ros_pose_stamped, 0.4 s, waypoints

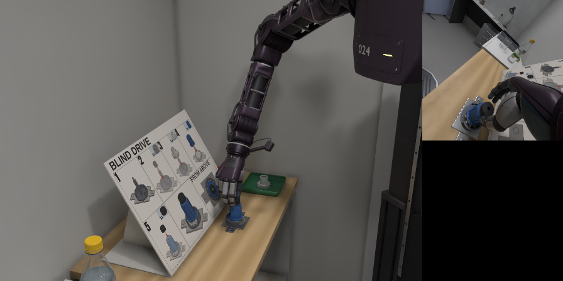R 245 -348 74, 0 1 -100, 78 63 0, 33, tips 12 16 104, 20 62 105, 6 62 105, -9 34 56, -18 33 50. Base. Camera 728 666 674, -36 -86 -36, -92 39 -2
pose: {position: {x: 0.2452, y: -0.3477, z: 0.0745}, orientation: {x: -0.429, y: -0.903, z: -0.002, w: 0.003}}
gripper: {position: 0.0334}
thumb: {thumb_x: 0.0123, thumb_y: 0.0162, thumb_z: 0.1045}
index: {index_x: 0.0197, index_y: 0.0622, index_z: 0.1051}
middle: {middle_x: 0.0058, middle_y: 0.0621, middle_z: 0.1055}
ring: {ring_x: -0.0087, ring_y: 0.0341, ring_z: 0.0558}
little: {little_x: -0.0177, little_y: 0.0331, little_z: 0.0496}
base: {forward: 0.0000, left: 0.0000, turn_left: 0.000}

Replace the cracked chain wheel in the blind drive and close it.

pose: {position: {x: 0.2442, y: -0.3451, z: 0.0735}, orientation: {x: -0.670, y: -0.742, z: -0.004, w: 0.002}}
gripper: {position: 0.0335}
thumb: {thumb_x: 0.0122, thumb_y: 0.0163, thumb_z: 0.1045}
index: {index_x: 0.0204, index_y: 0.0624, index_z: 0.1051}
middle: {middle_x: 0.0058, middle_y: 0.0627, middle_z: 0.1051}
ring: {ring_x: -0.0087, ring_y: 0.0341, ring_z: 0.0557}
little: {little_x: -0.0180, little_y: 0.0332, little_z: 0.0490}
